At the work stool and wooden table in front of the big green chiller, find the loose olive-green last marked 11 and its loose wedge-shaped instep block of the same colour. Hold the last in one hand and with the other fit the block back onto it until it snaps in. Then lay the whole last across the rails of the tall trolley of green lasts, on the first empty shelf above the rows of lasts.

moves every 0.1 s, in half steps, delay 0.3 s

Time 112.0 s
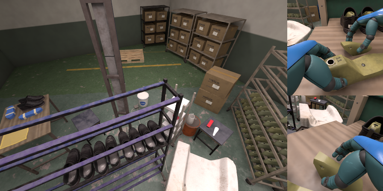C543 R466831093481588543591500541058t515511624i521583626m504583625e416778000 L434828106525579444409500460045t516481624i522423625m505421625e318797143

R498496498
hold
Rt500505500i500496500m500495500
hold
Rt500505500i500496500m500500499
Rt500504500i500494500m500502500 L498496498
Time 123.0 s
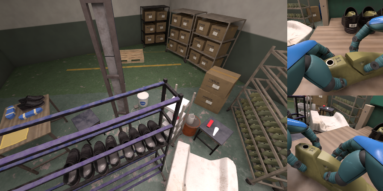C543 R439824093482587545588494548036t516522624i524571625m505575625e414784000 L432828107526579445409500458045t515482624i520423625m503421625e316797143

R498496500497498508500
hold
hold
hold
R498500500
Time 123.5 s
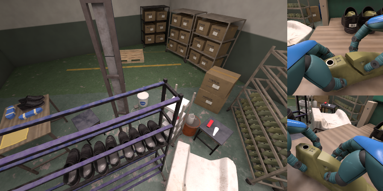C543 R439824093476587543587500549036t515522624i524570625m505575625e415782000 L432828107525579444409500458045t514482624i520423625m503421625e316797143

R498506500t507540484
R498512500
R496514500
R496518500
R498524500
R498528500
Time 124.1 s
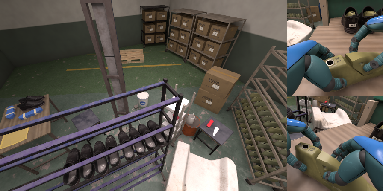C543 R439825093476587543587499549035t518522624i524570625m505575624e415782000 L432828107525579445409500458045t514482624i520423625m503421625e316796143

R498534500t501540484 L502502496
R498540500
R498542500
R498546500
hold
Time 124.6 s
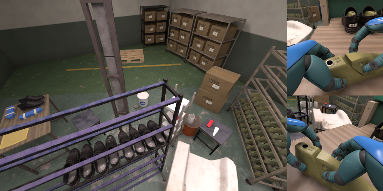C543 R439825093477586545587498549036t519522624i524570625m505575624e414783000 L431828108525579445409500458045t514482624i520423625m503421625e316796143

R498548498
R498550498
hold
hold
R498542498
R498536498
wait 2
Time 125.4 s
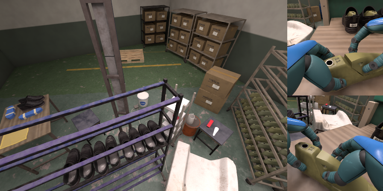C543 R439825093477586545587498550036t519522624i525570625m505575624e414784000 L431828108526580445409500458045t513481624i520423625m502421625e316797143

hold
R498526498
R498516498
R498508498
R498500498
R496500498
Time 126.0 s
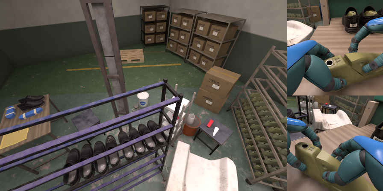C543 R438825093476587544587498549036t519522624i524570625m505575624e414783000 L431828108525579445409500458045t513482624i520423625m502421625e316796143

hold
hold
R496502500 Lt504461487i501528492m501515496
hold
hold
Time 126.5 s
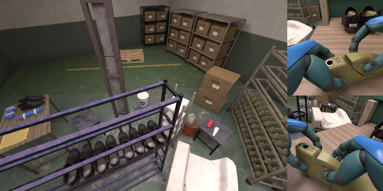C543 R439825093476587543587500549035t517522624i524570625m505575624e414783000 L432828108525579445409500458045t514482624i521423625m503421625e316797143

R496492498500502500500
R497480496500504500500
R497472496500504500500t505539484
R499472494500506500500
R499482496
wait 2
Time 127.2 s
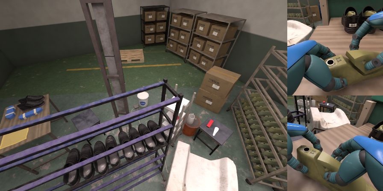C543 R438821092478587544589500546035t515522624i524570625m505575625e415782000 L432828107525579444409500458045t515482624i522423625m504421625e316797143

R500500500498502498500t507539484
R502504500496506498500
R502508500494508497500
R500512498494510497500
R500512500496506498500
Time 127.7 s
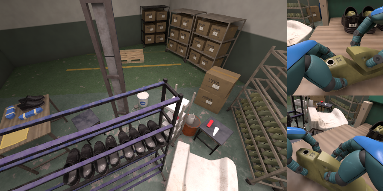C543 R439821092480588543590500543035t517522624i524570625m505575625e415782000 L432828107525579444409500458045t515482624i522423625m504421625e316797143

R498512500498502498500
R498506500
hold
hold
R498496500500498500500
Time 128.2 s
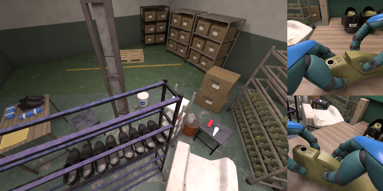C543 R439824093483589541592499539035t517522624i524570625m505575625e414784000 L432828107525579444409500458045t515482624i522423625m504421625e316797143

R498496500500496500500
R500498498500494500500
R498498498500494500500
hold
hold
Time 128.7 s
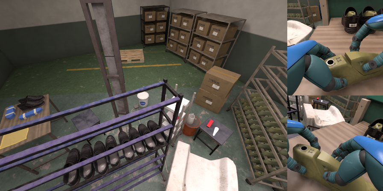C543 R439824093482589541591499541035t517522624i524570625m505575625e414783000 L432828107525579444409500458045t515482624i522423625m504421625e316797143

R498498500
R498504500
R498508500
R498512500
R500518500t506540484m499488496
R500524500
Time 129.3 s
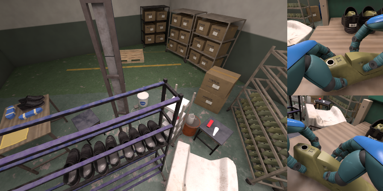C543 R439825093482589541590499543035t517522624i524570625m505575625e414784000 L432828107525579445409500458045t515482624i522423625m504421625e316797143

R500528498
R500534498t502540484m500489497 Lt504461487i498528492
R500540498
R500542498
R500544498
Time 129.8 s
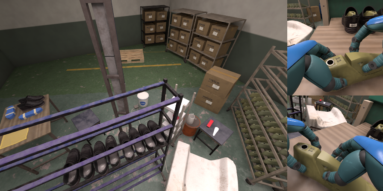C543 R439825093482589542590498544035t518522624i524570625m504574624e413784000 L432828108526579445409500458045t515482624i522423625m504421625e316797143

R500546498
R500548498
hold
R500550496
hold
L505502495
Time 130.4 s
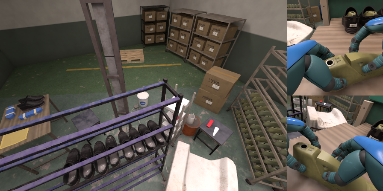C543 R439825093482588543590497544036t518521624i524570625m505574624e413785000 L431828108526580445409500458044t515482624i520423625m503421625e316797143

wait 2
R500538496
R500526496
R502514496
R500504496
R500496496
R500490496
R500490498
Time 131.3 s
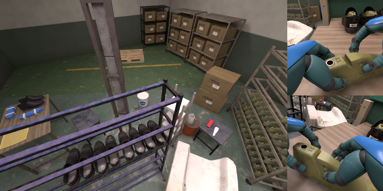C543 R439825093481589541590499543035t517522624i524570625m504575624e413784000 L432828108526579445409500458044t515482624i520424625m503421625e316797143

hold
hold
R498496498504500500500t504530491i497480494m500491498
R498498498510500503500t501510498i499493498m500497499
R500504496513500506500t500499500i501501500m500501500
R501510494517500508500t501497500i501503500m500503500
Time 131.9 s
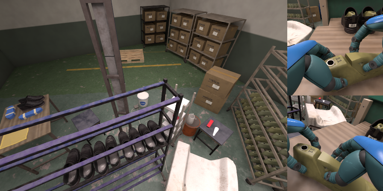C543 R439824093481589541591500542035t515523624i524570625m504575625e413784000 L432828107526579445409500458044t516482624i521424625m503422625e316797143

R501516494521500511500t501496499i501505500m500505500
R501522494523500513500t500483500i499518500m500518501
R501522494525500513500t500480499i498521499m501522500
R501518494525500511500t500487500i498512500m500511500e485520478
R499518494523500511500t500497500i498502500m500498500
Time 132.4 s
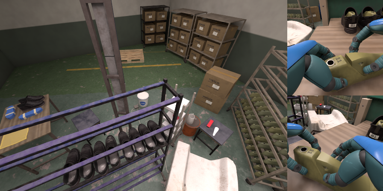C543 R439826093475581554590499543045t516517624i524575625m504580625e410790000 L432828107526579444409500459044t516482624i521424625m503422625e316797143

R499516494523498511500t500502500m500493500
R499514496523500511500t500503500
R500512496519500508500 Lt502460487m501514496
R500508496513500506500
R500506496509500505500
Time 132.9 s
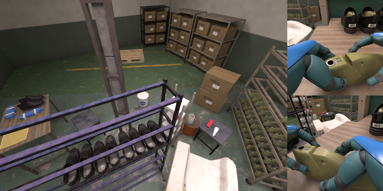C543 R439831092467564569590500543072t515503624i521590625m504591625e406795000 L432828107525579444409500459044t516482624i521424625m503422625e316797143

hold
hold
hold
L498498498500500500500
hold
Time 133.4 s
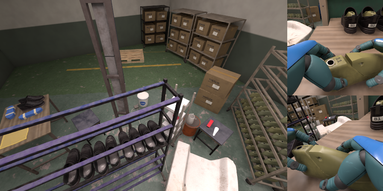C543 R438833092464556575590500543071t515504624i521590625m504590625e405796000 L432828107525579444409500459044t516482624i521424625m504422625e316797143

hold
L500498500
L498496498
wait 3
Rt500506500i500495500m500495500 Lt501471493i500519496m500510498
Lt500491499i500506499m500503499
Rt500506500i500495500m500495500 Lt500501500i500499500m500499500
Rt500506500i500495500m500495500 Lt500503500i500497500m500497500
Ri500495500m500495500 Lt500505499i500495500m500495500
